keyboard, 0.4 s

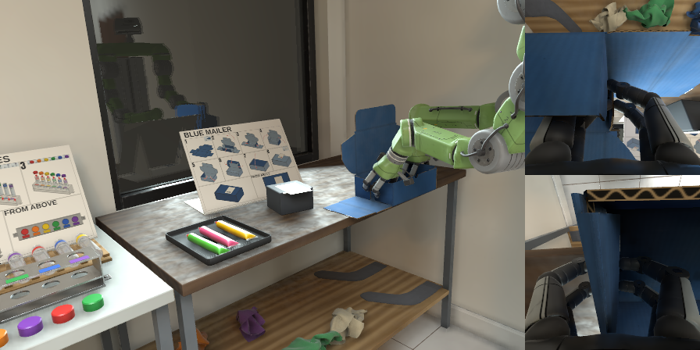R 537 419 1399, -4 100 6, -80 0 -59, 16, tips 18 -17 128, 18 15 127, -18 14 129, -18 -16 127. L 343 390 1246, -32 83 46, -83 0 -56, 0, tips 18 -2 141, 18 -16 147, -18 -6 143, -18 8 144. Base. Camera 426, -2 24 97, 100 7 0

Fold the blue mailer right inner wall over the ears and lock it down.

R> d2 w2 x15 thumb 0 1 -1 index 0 -4 -2 middle 0 -4 -3 ring 0 3 -1
